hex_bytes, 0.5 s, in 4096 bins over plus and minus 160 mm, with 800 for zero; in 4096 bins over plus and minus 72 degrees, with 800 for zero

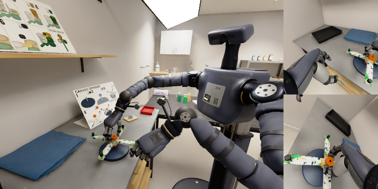R -138 421 621, 0 100 1, -62 0 -79, 39, tips 15 20 125, 24 74 126, 6 74 125, -10 40 65, -21 39 60. L 3 356 433, -30 86 40, 80 0 60, 39, tips 15 -10 124, 15 -83 126, 6 -44 74, -10 -40 66, -22 -39 60. Camera 512, 1 28 96, 100 -2 0

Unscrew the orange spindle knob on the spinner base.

8028097F980380AD7397B800800800800800800800800800800800800800800800800800800800800800996800800800800800800800800800800800800800800800
